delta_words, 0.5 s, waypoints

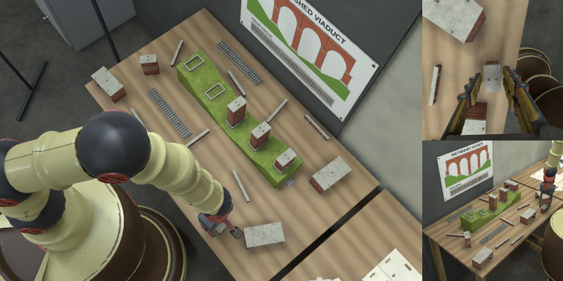R -16 1245 238, 0 100 0, -69 0 -73, 44. Base. Camera 1298, -2 93 38, 100 3 0

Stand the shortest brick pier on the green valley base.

R right 0 tipaway 0 close 22 B500500500
